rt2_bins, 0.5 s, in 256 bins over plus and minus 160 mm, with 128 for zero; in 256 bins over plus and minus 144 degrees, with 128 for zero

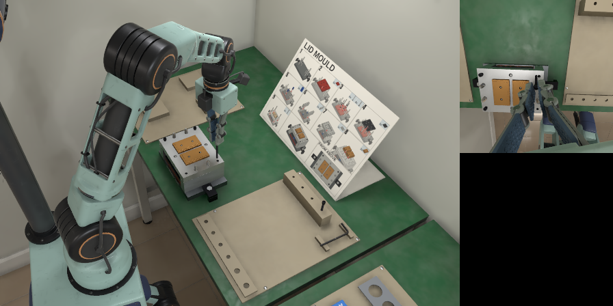R 386 284 172, -1 0 -100, 46 -89 0, 9. Base. Camera 115 -566 1059, 23 64 -73, 94 -33 1

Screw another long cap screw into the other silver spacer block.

0 127 121 128 128 128 128 255 128 128 128
